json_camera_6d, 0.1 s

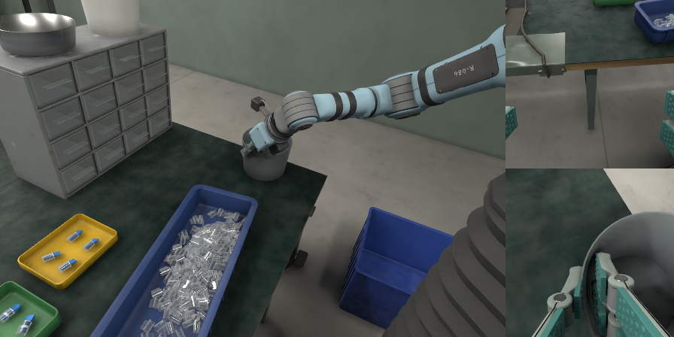R -9 -47 817, -43 28 86, 77 -38 51, 9. L 92 380 93, -74 19 64, 50 -48 72, 120. Camera 1291, 10 -79 -60
{"right": {"position": [-0.009, -0.047, 0.817], "rotation": [-0.471, -0.880, 0.053, 0.770, -0.381, 0.512], "gripper": 0.009}, "left": {"position": [0.092, 0.380, 0.093], "rotation": [-0.447, -0.855, -0.264, 0.499, -0.483, 0.719], "gripper": 0.120}}

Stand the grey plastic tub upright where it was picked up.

{"right": {"position": [-0.009, -0.047, 0.817], "rotation": [-0.471, -0.881, 0.053, 0.770, -0.381, 0.511], "gripper": 0.049}, "left": {"position": [0.092, 0.380, 0.092], "rotation": [-0.447, -0.855, -0.264, 0.499, -0.483, 0.719], "gripper": 0.120}}
